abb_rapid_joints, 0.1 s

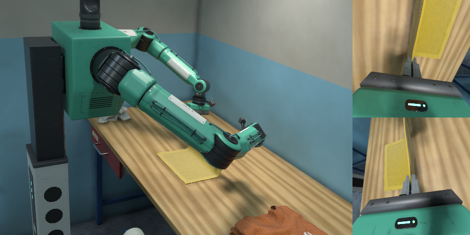R joints 51 40 -69 80 108 -64 -65, 598 -147 918, -14 70 -70, 98 1 -19, 3. L joints 86 26 -117 81 106 -61 -41, 602 125 921, -18 -13 -97, -98 1 18, 3. Torso joints 780. Base. Camera -349 -1418 1696, 45 81 -37, 89 -46 6
T_ROB_R: MoveAbsJ [50.9,40.0,-68.9,79.5,107.7,-64.4,-64.5], vmax, fine, tool0;
T_ROB_R: g_MoveTo 3.0;
T_ROB_L: MoveAbsJ [86.2,25.9,-117.3,80.9,106.0,-61.2,-41.5], vmax, fine, tool0;
T_ROB_L: g_MoveTo 2.8;
Set_torso [780.0];
Set_base [0.0,0.0,0.0];

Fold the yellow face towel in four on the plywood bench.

T_ROB_R: MoveAbsJ [49.5,43.9,-69.7,87.1,104.2,-57.4,-64.8], vmax, fine, tool0;
T_ROB_R: g_MoveTo 4.6;
T_ROB_L: MoveAbsJ [89.6,28.2,-121.2,90.1,97.9,-53.8,-32.8], vmax, fine, tool0;
Set_torso [777.3];
Set_base [-0.1,0.0,0.0];
